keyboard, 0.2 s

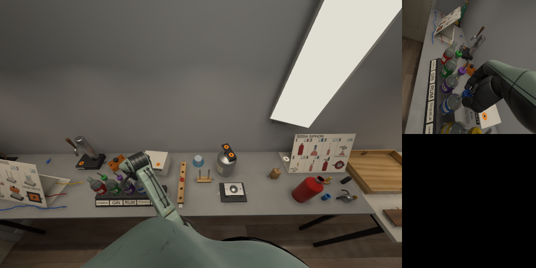R -368 729 378, -1 100 0, -82 -1 57, 19, tips 18 37 148, 27 75 150, 5 75 149, -16 71 145. Base. Head 51 46. Camera 982, 0 72 69, 100 0 0

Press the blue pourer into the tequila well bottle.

> f5 x15 thumb 0 5 -2 index 1 -1 0
